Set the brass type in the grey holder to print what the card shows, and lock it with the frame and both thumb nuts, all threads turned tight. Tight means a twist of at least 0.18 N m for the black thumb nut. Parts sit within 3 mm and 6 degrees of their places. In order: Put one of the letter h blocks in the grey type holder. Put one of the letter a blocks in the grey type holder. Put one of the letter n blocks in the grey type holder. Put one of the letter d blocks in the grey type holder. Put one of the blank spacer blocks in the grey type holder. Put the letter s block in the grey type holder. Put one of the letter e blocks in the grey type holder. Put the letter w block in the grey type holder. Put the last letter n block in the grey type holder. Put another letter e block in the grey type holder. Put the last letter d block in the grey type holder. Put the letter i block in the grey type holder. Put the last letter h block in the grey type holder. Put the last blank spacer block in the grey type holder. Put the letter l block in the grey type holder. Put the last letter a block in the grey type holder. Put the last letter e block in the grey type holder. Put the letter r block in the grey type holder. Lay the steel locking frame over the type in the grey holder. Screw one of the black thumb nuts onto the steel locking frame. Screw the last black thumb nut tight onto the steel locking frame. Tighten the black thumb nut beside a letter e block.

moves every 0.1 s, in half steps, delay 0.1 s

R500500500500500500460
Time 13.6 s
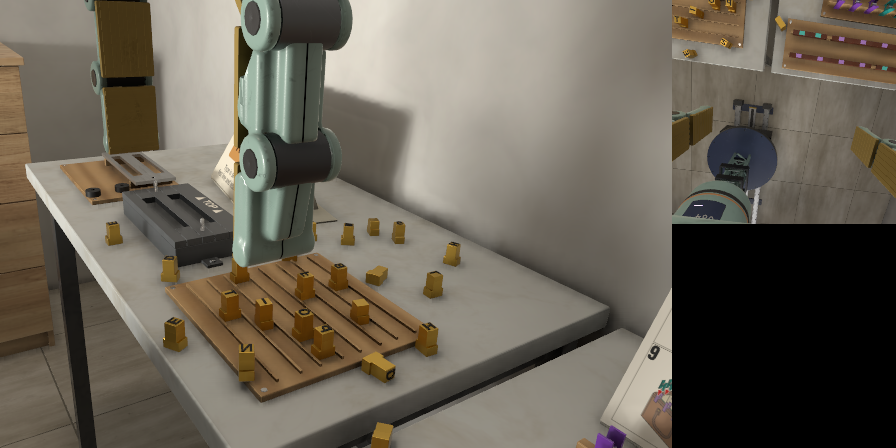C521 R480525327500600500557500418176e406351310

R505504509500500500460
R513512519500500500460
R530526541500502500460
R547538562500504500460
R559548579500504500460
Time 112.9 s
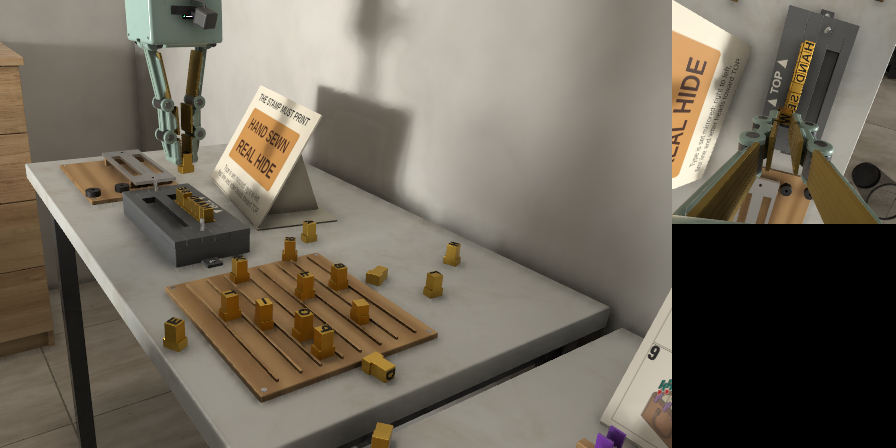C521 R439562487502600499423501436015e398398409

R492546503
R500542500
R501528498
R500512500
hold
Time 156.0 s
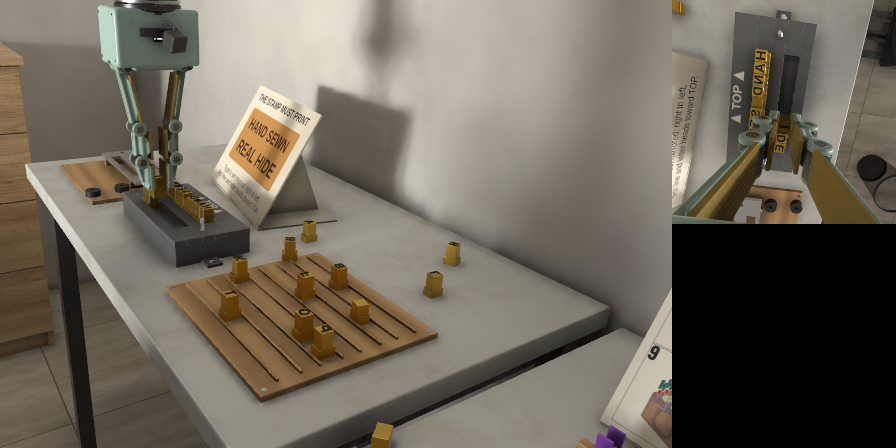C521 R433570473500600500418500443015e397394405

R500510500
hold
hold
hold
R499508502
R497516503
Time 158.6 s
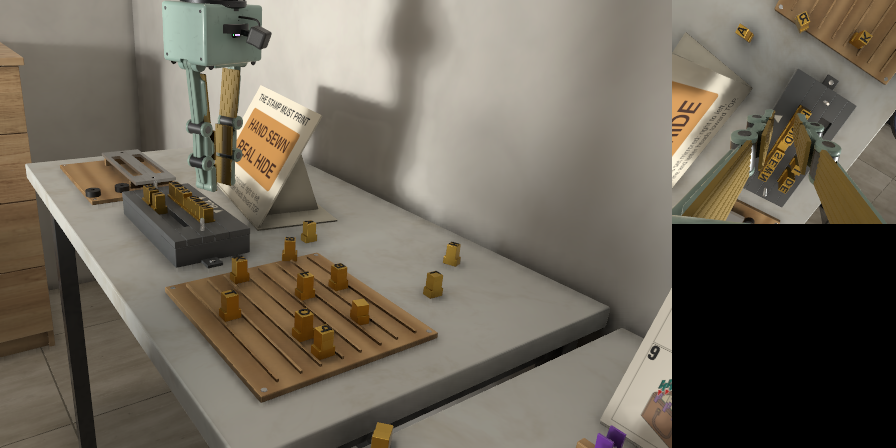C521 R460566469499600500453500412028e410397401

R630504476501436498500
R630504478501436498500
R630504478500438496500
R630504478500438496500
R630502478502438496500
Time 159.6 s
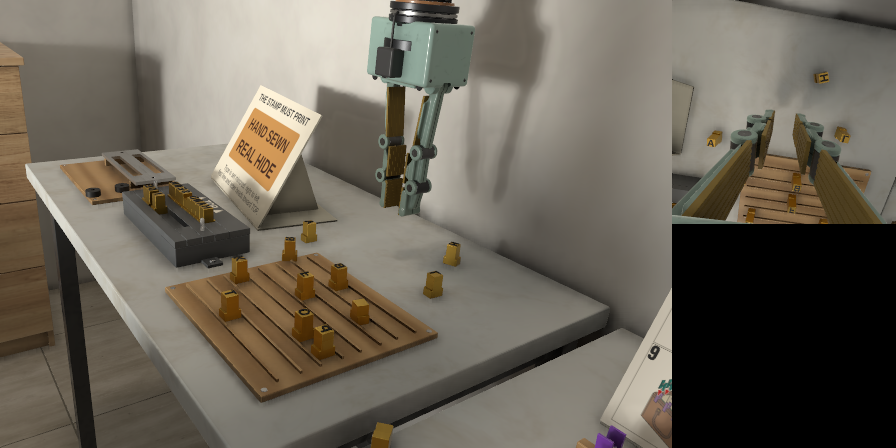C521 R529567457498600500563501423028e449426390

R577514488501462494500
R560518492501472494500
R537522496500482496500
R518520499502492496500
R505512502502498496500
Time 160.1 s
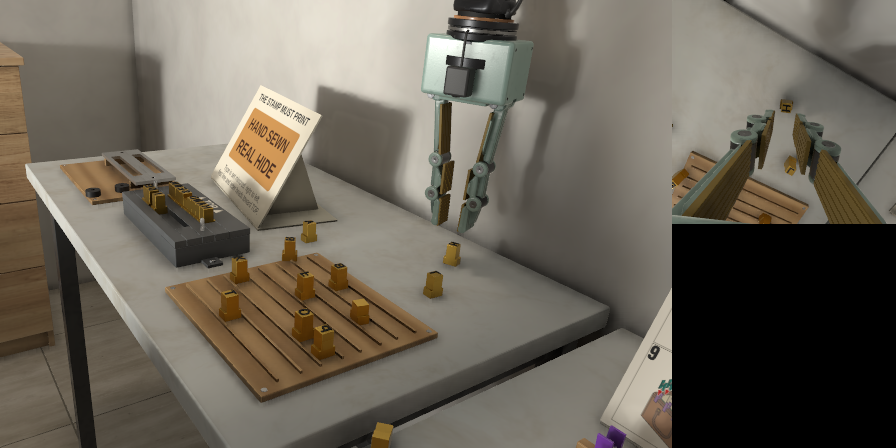C521 R546571454498600499583501444028e460441388

hold
hold
hold
R500514500
R500530500
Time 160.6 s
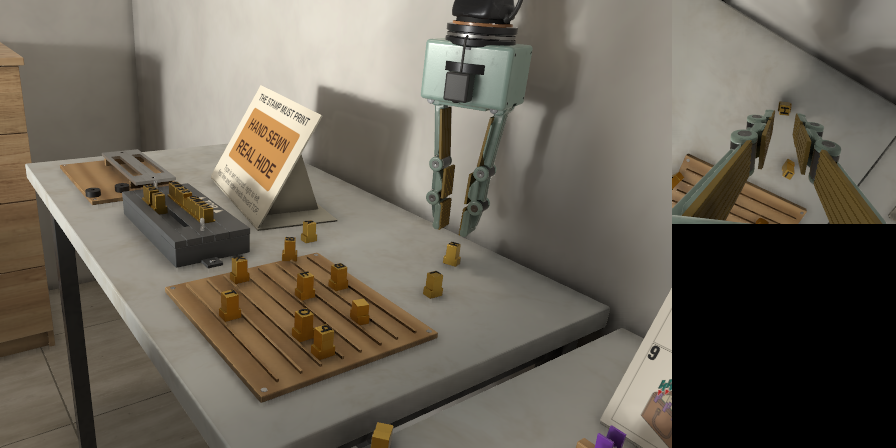C521 R546572454500600500583500444028e460441388

R502544501
R502546501
R500536500501498498500
R500522500
R499508502
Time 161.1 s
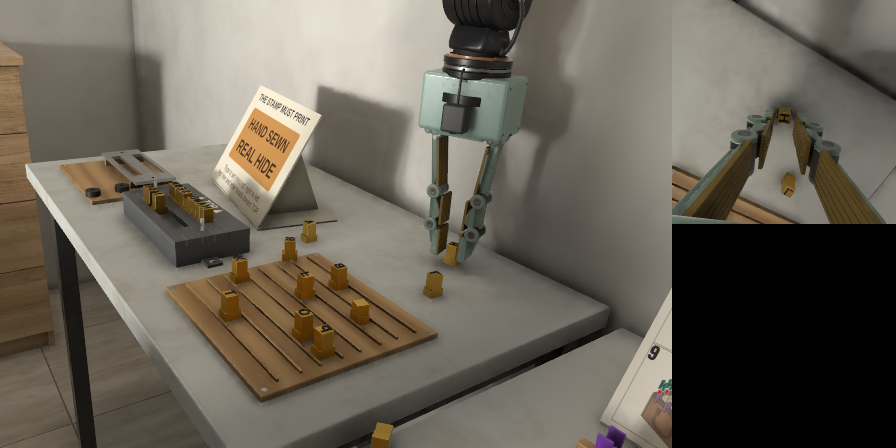C521 R546583454500600500583500445028e462447389

hold
hold
R500500500500500500472
hold
hold
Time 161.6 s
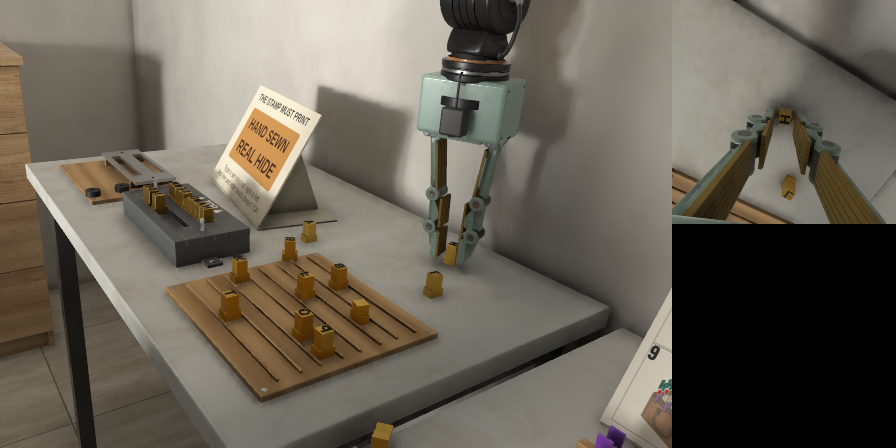C521 R546583454500600500583500445027e462447389

hold
hold
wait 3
R500482500
R498460499
R489426500500498500500
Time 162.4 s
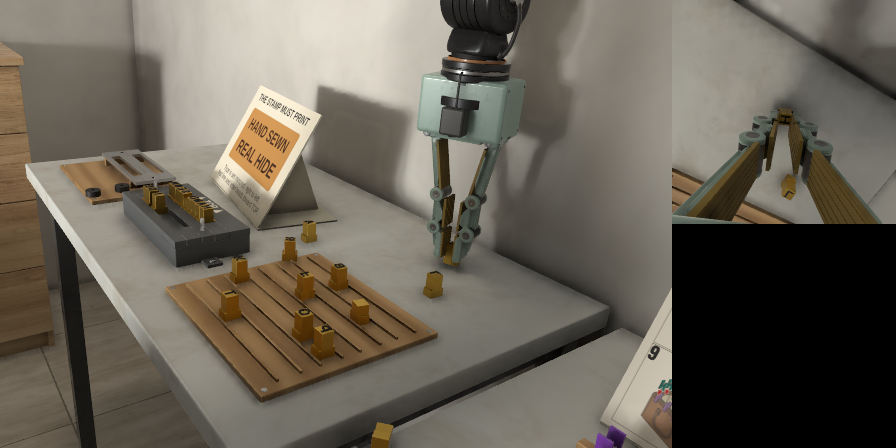C521 R546583454500600500583500445015e461447389

R475408502499492502500
R442416507499482502500
R410446511497472501500
R387476514497464501500
R378488514497462503500
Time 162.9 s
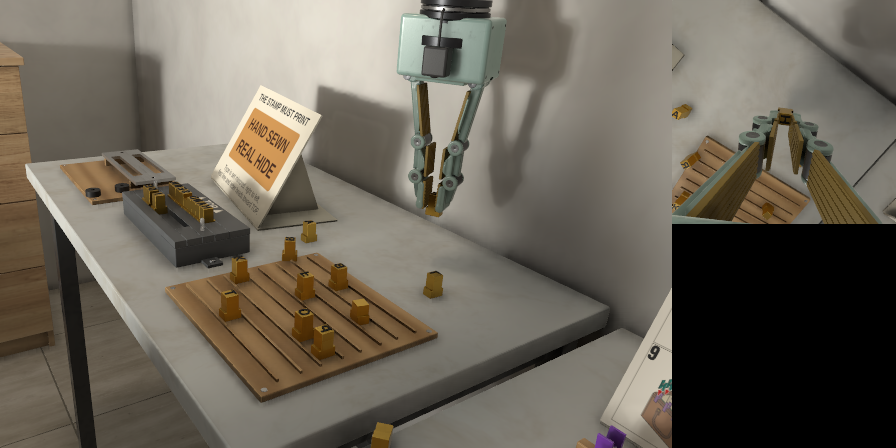C521 R534564456501600501590500456015e452426388

R377496516497462503500
R377496516498462504500
R375496515498460504500
R375496515498460505500
R375496515498462505500
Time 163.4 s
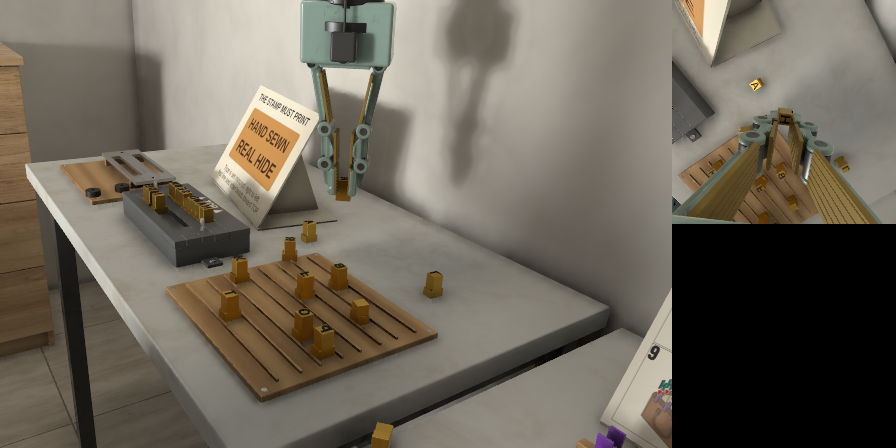C521 R501562460503600501600498491015e433407391

R378498514498462504500
R377498516498460504500
R377498516498460504500
R378496514498462504500
R380496515498464504500
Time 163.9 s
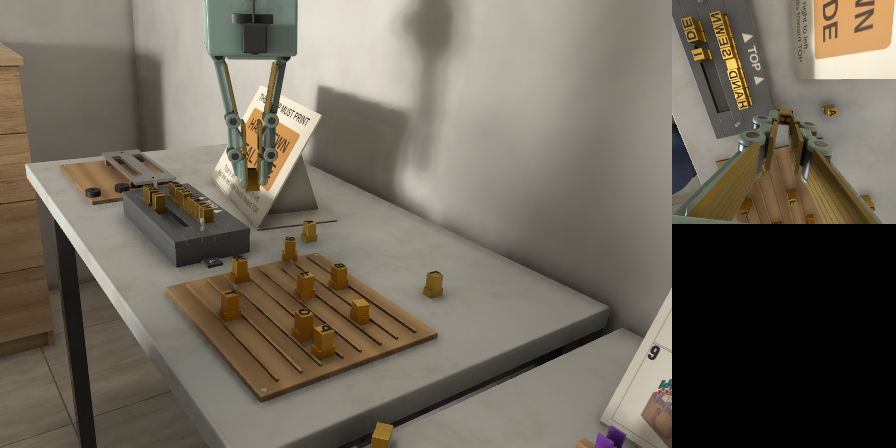C521 R468562464502600501596498527015e415395395

R391500515498466504500
R407504514498470504500
R428510510499476506500
R449520506500484504500
R474538504500492504500
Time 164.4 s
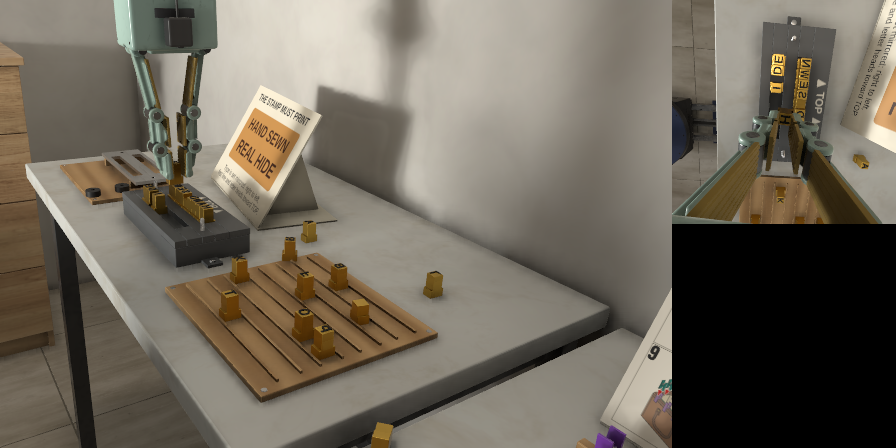C521 R441562467502600501584498554015e400389399

R490548502
R502542501
R503524499
R501510498
hold
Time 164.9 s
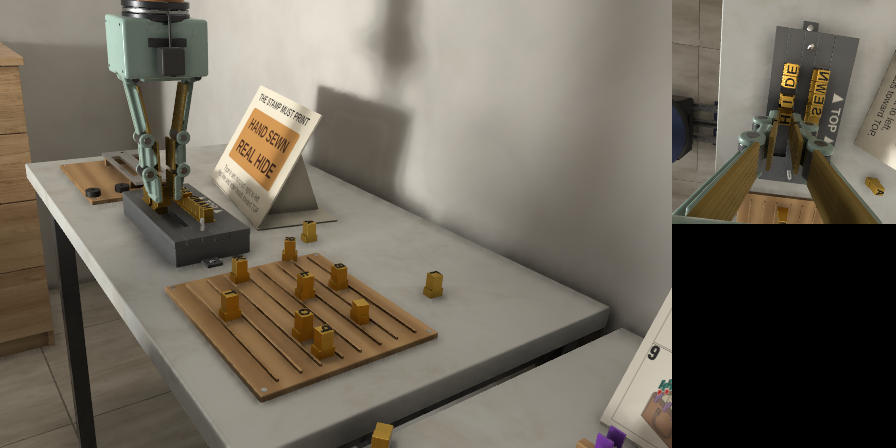C521 R437571468500600500582500557015e401394404

hold
hold
R499510502
R498518504
R496520509
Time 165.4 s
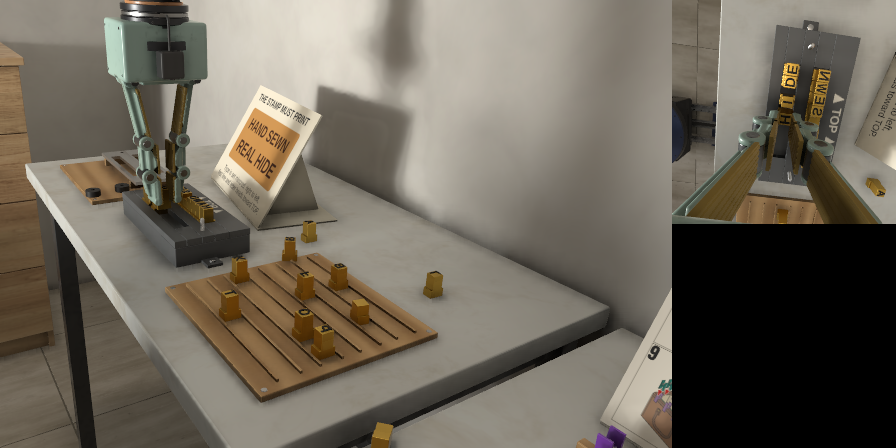C521 R437573468500600501582500557015e401395404

R491514511
R492508514
R493504512
R494502508
hold
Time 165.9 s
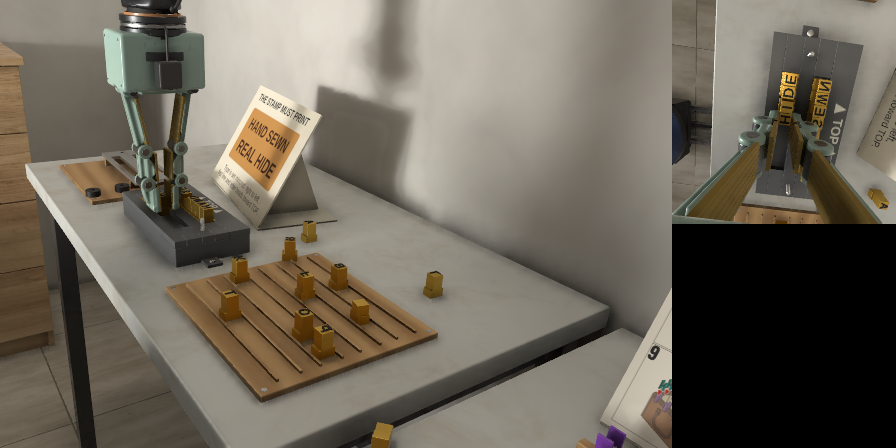C521 R436576470500600500582500557015e401398407

hold
R500502500500500500510
R500502500500500500505
hold
hold
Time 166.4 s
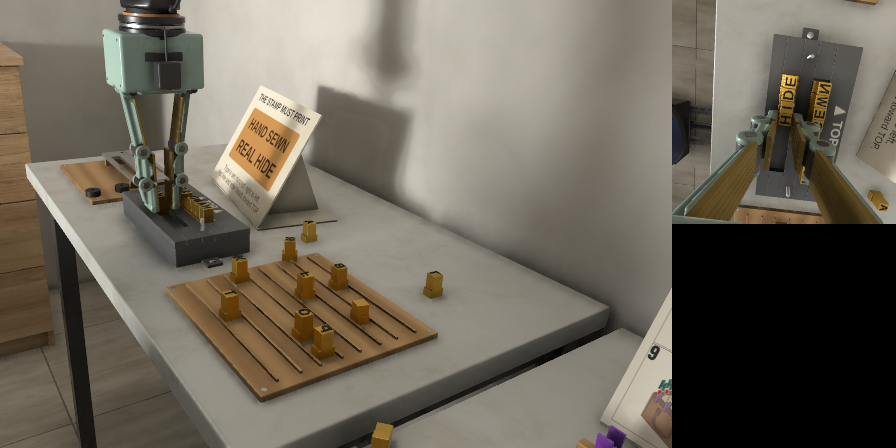C521 R435576471500600500582500557021e401398407

R500496500
R500482500
R500464500
R503454497500502500500
R513458490500508500508
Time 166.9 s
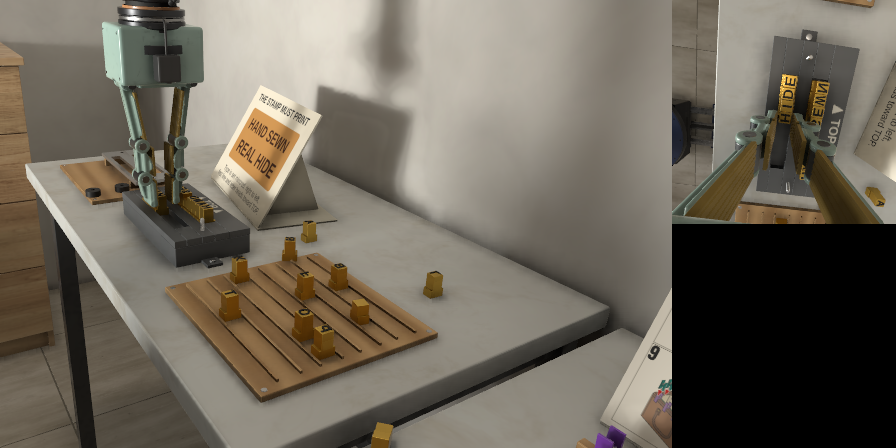C521 R435572471500600501582500557020e400396405

R535472470500524500500
R560486448499542502500
R582496429499556502500
R593500418497564501500
R596502415498566499500
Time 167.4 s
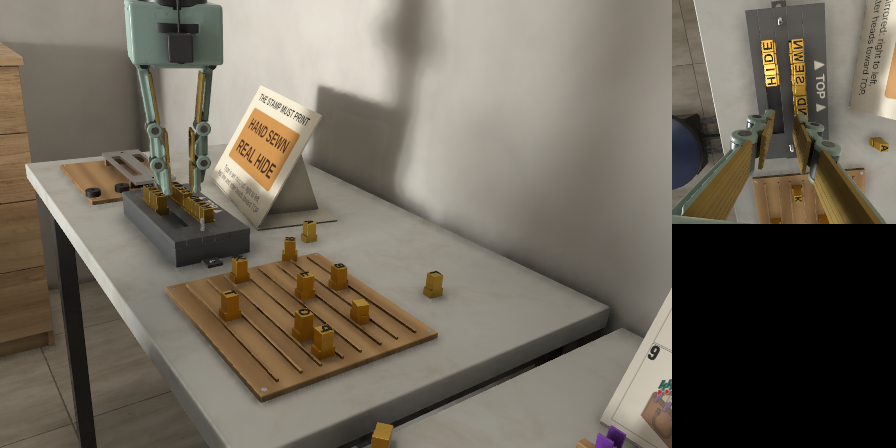C521 R447566460500600501595500531028e406390396

R597504414498566499500
R597504414498566499500
R596504415498566499500
R596502415496566498500
R596504415496566498500
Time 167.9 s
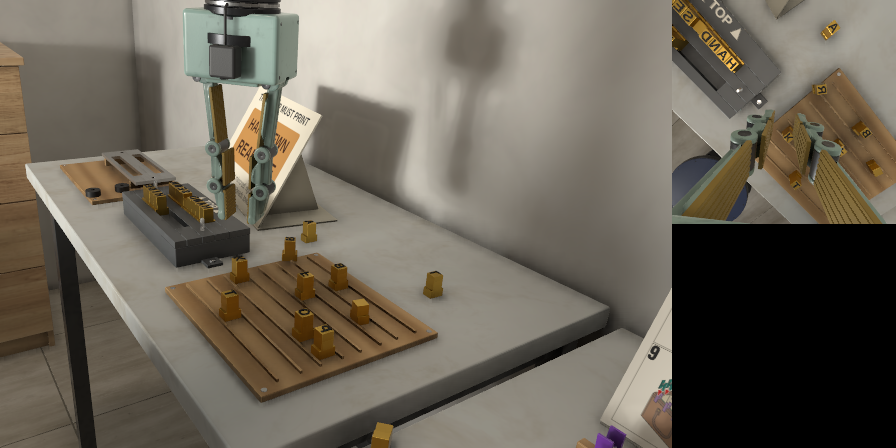C521 R473566437499600501595501469028e423390383

R595504417497566497500
R592504420497564497500
R582502429497556497500
R571504437497548497500
R557508451497538497500
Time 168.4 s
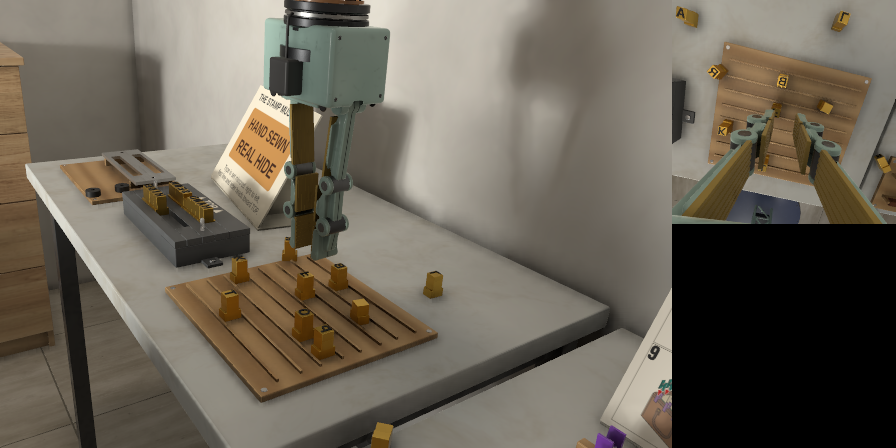C521 R498567416499600501561501421028e438392369

R543512462499530497500
R528514477499518497500
R514512489497510497500
R505506498
R503502499
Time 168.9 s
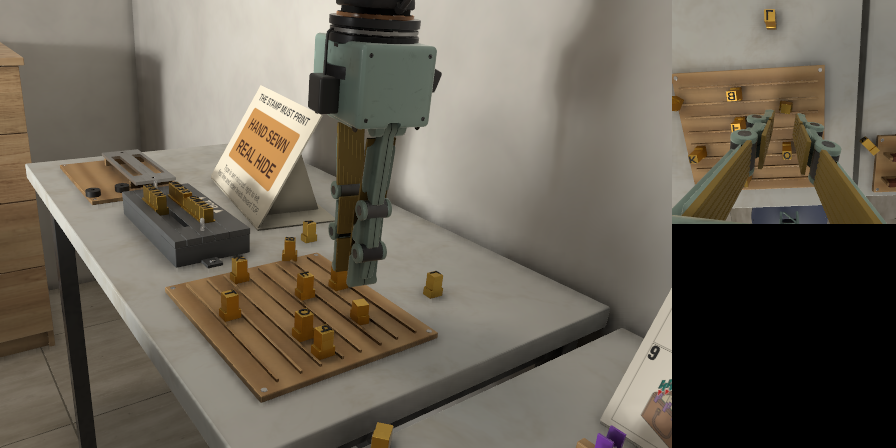C521 R508570407499600501539501408028e445396364

hold
R500500500500500500500
hold
hold
R499514502
R499530502
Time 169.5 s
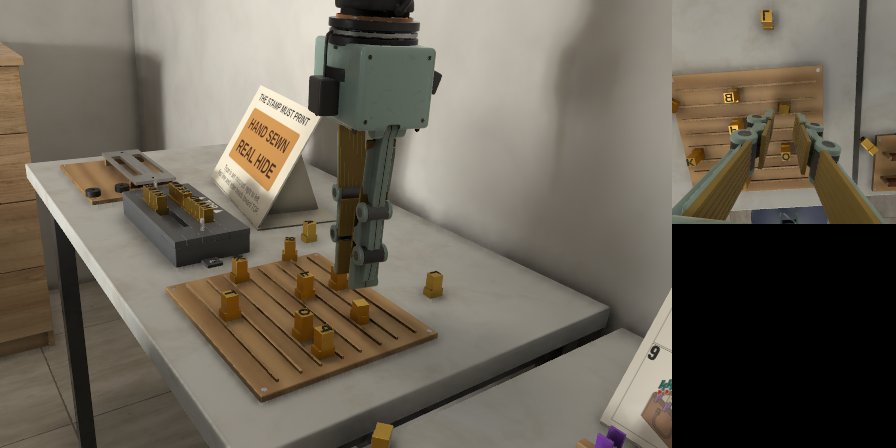C521 R508570406500600500539500408028e445396364

R499544502
R500546500
R500536500
R500522500
R500510500
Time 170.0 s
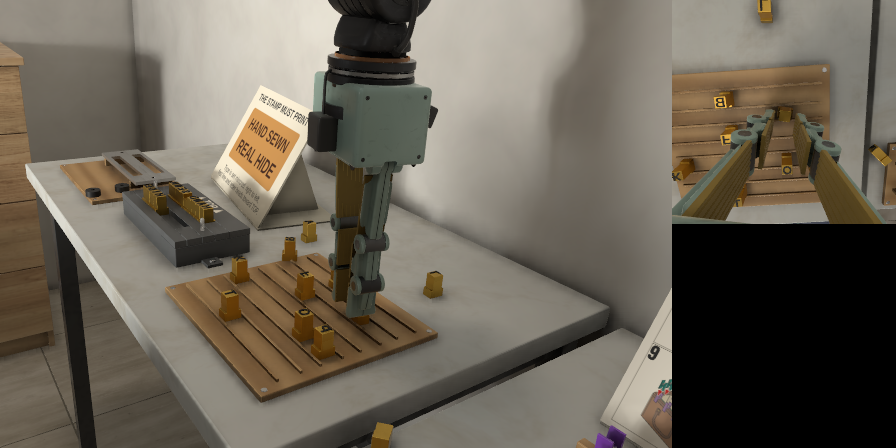C521 R508580407500600500539500408028e448402367

R500504500
hold
R500498500500500500472
R500500500
hold
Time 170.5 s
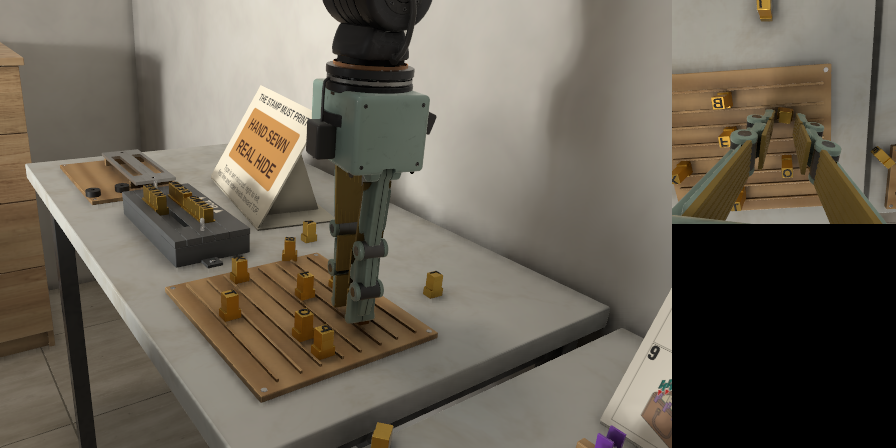C521 R508581407500600500539500408028e449403368

hold
hold
hold
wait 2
R500482500
R499460502
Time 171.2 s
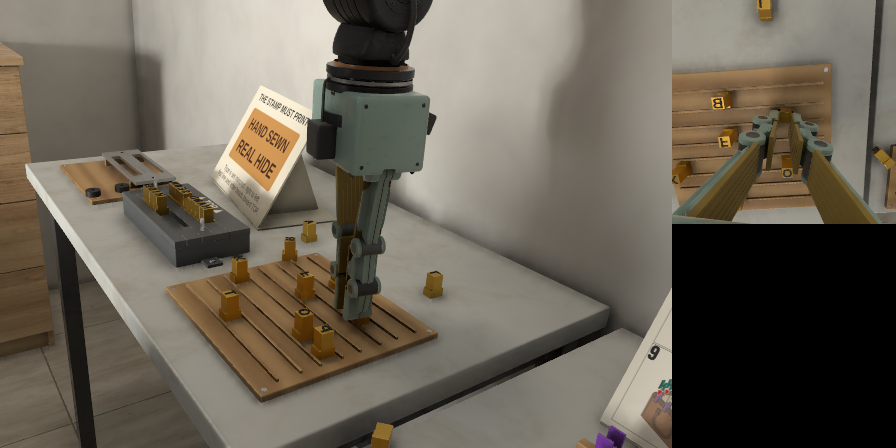C521 R508581407500600500539500408015e449403368

R490430507500494500500
R479416519500484500500
R454428539499468502500
R430456559497452501500
R415484574497438501500
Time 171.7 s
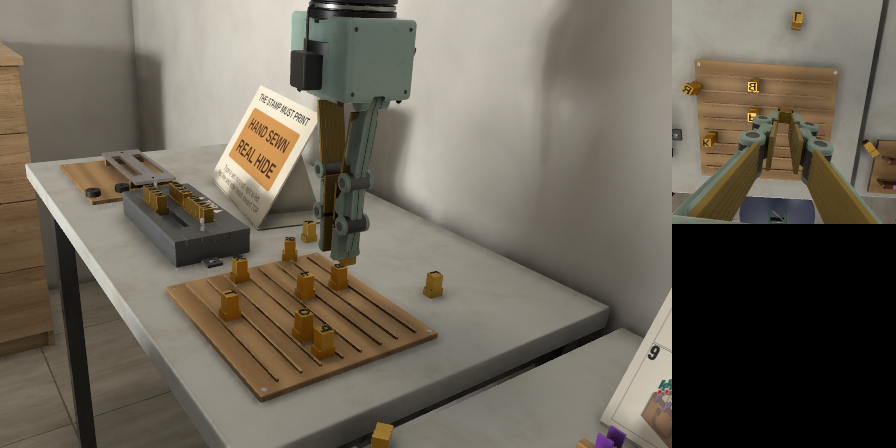C521 R501564413501600501555500416015e439391366

R406492579499432502500
R406498579501432503500
R406498579501434503500
R406496581503432503500
R406498581503432503500
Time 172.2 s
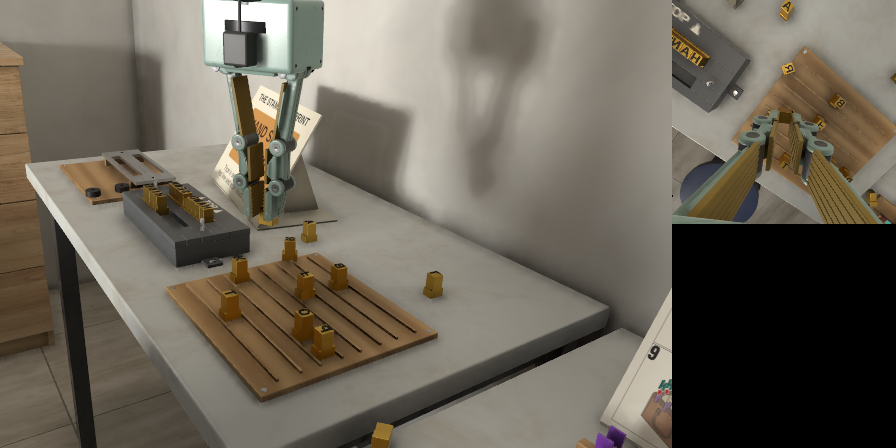C521 R477562434502600499594498465015e424387379

R406498579501432503500
R406498579501432503500
R410498576503436503500
R417498570503440503500
R427500562503448503500
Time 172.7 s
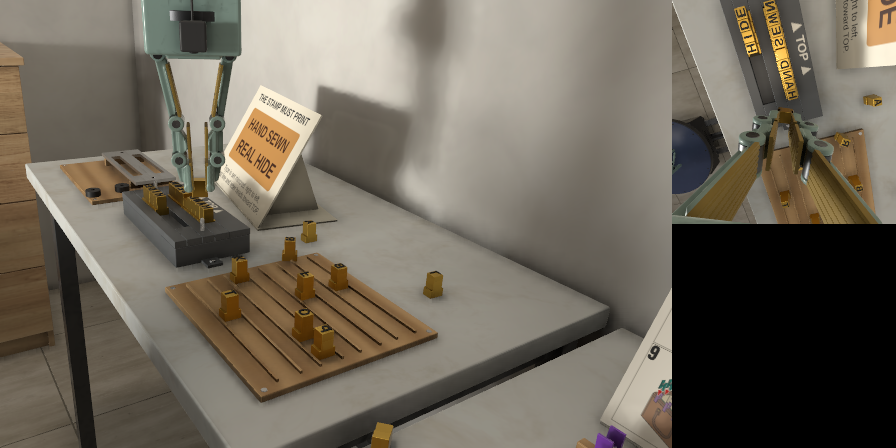C521 R452561455501600500596499527015e408387391

R439504554503456503500
R456512540503466503500
R468520528504478502500
R483536514504488502500
R494546504
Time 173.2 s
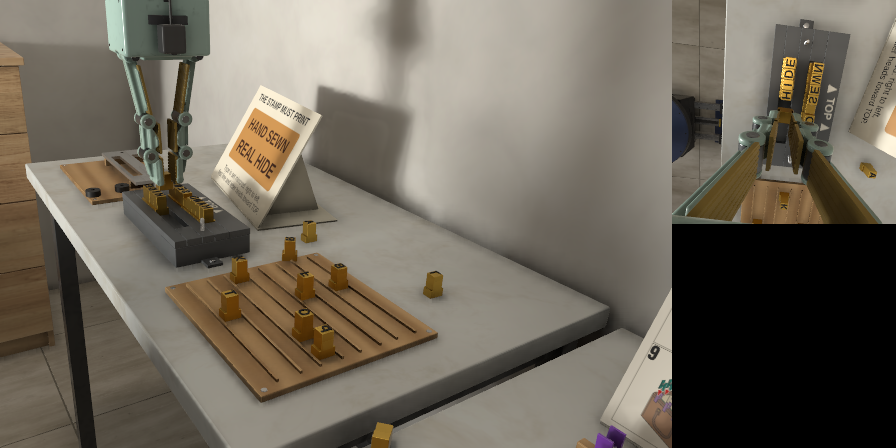C521 R438565466501600500582499557015e400389399

R503542499
R503524499
R500510500
hold
hold
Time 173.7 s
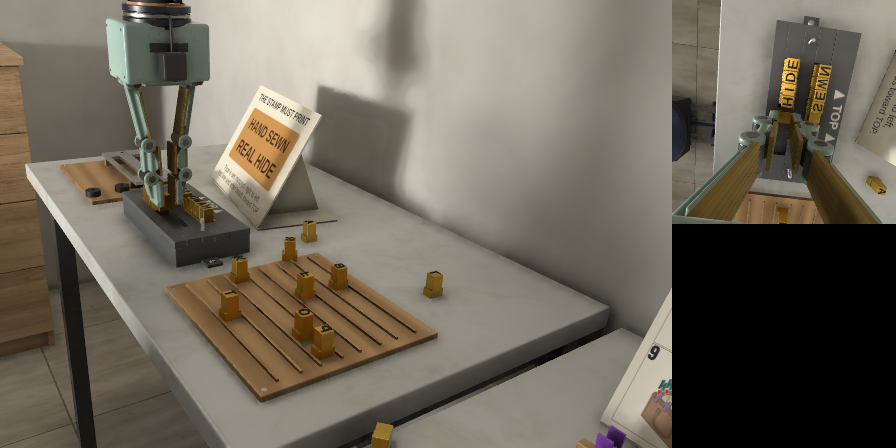C521 R438572466500600501582499557015e402394403

hold
R499508502
R498518504
R498520505
R498514505
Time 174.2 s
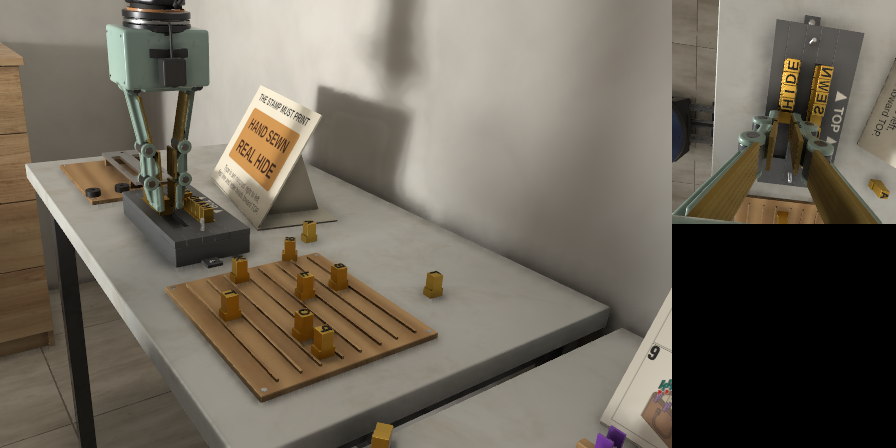C521 R438575467500600501582500557015e402396404

R498506504
R500504500
hold
hold
R500502500498500499510
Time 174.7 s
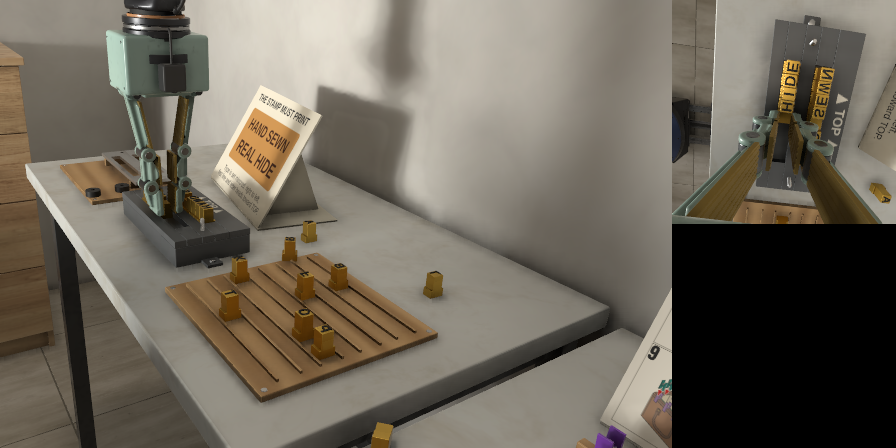C521 R438576467500600502582499557015e403397405

R500502500498500499505
hold
hold
hold
hold
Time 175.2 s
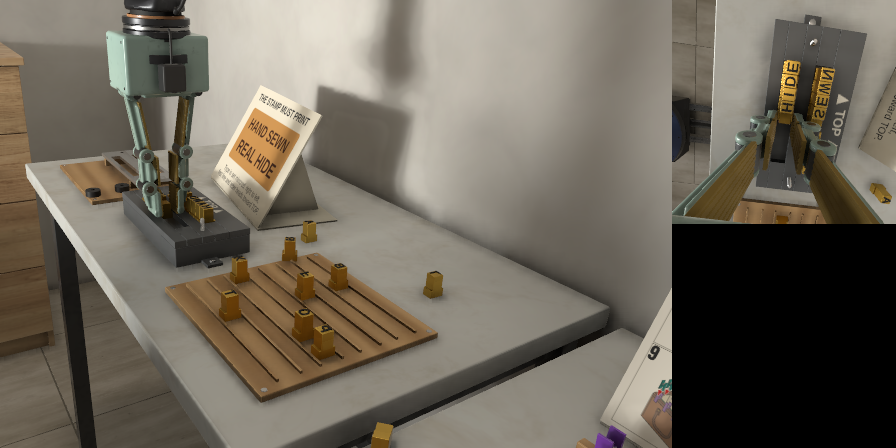C521 R438576467500600501582500557020e403397405

R500490500
R499472502
R503458499
R508454497
R534464487499500502508
R570480474499502502500
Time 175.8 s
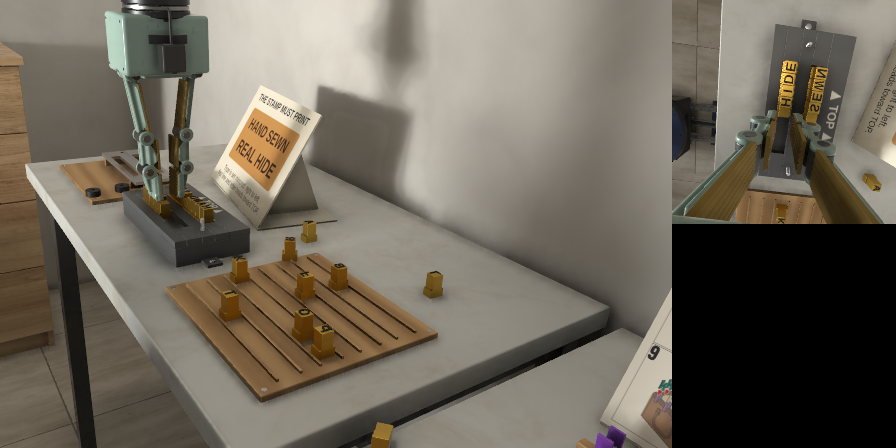C521 R438569467500600501582499557020e401392402

R601492464
R615500461500502500500
R621502457
R622504455499502497500
R621504457499504497500
